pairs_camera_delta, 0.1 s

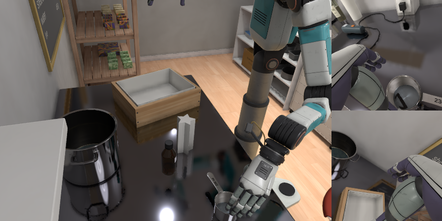R 2 -380 911, 0 82 57, -100 5 -8, 93, tips 15 -10 122, 21 103 119, 4 105 123, -13 105 119, -28 101 98. L 199 234 733, -28 69 67, 49 -50 72, 93, tips 15 10 122, 21 -104 119, 4 -105 123, -13 -105 120, -29 -101 98. Camera 718, 0 -82 -57

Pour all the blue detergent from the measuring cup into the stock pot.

R: position x=+0 y=+0 z=+0 | L: position x=+5 y=-30 z=-25 rotation rx=+0.1 ry=+0.1 rz=+0.1 thumb thumb_x=+0 thumb_y=+0 thumb_z=+0 index index_x=+0 index_y=+0 index_z=+0 middle middle_x=+0 middle_y=+0 middle_z=+0 ring ring_x=+0 ring_y=+0 ring_z=+0 little little_x=+0 little_y=+1 little_z=+0
